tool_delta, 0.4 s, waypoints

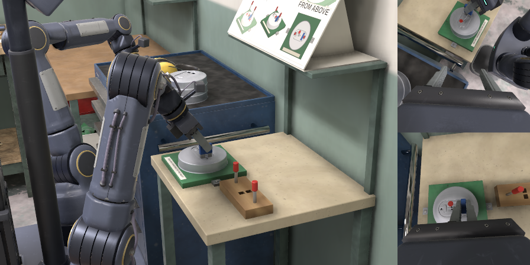R -6 607 1391, 54 82 20, 34 0 -94, 11. L -175 535 1575, 34 87 -36, -72 0 -69, 80. Base. Camera 684, -2 38 93, 100 4 0

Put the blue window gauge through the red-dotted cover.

R494500510500500500489 L500500500 B500500500
